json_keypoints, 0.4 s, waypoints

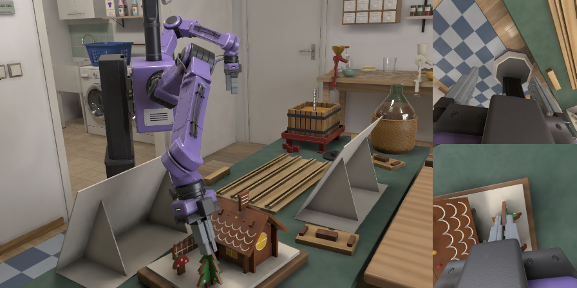R 111 -862 132, 18 -28 -94, -83 -55 0, 8. L 424 164 310, 0 -1 -100, -1 -100 1, 94. Camera -14 -1664 625, 18 94 -29, 98 -20 -4
{"right": {"points": [89.5, -828.5, 245.6, 123.0, -854.2, 132.4, 99.7, -869.7, 132.5]}, "left": {"points": [423.7, 164.8, 429.6, 422.8, 107.1, 310.0, 424.2, 221.1, 309.3]}}

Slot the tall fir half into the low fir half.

{"right": {"points": [90.0, -827.6, 238.6, 124.0, -853.1, 125.5, 100.1, -869.0, 125.5]}, "left": {"points": [423.5, 164.5, 429.3, 422.4, 106.8, 309.6, 423.9, 220.8, 308.9]}}
